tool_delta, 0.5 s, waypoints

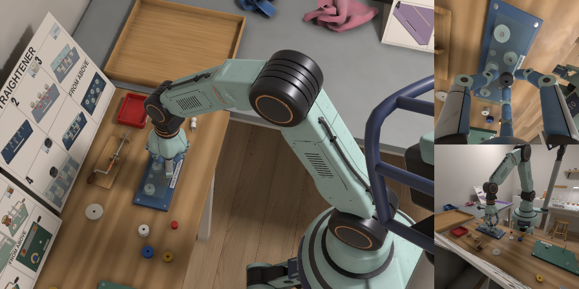R -73 1184 732, -1 100 0, 92 1 -40, 33, tips 0 -25 146, 21 12 146, -22 12 147. Base. Camera 1242, 4 83 56, 100 -4 0

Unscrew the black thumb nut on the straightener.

R500500500500500476473t500508500i493496500m508496500
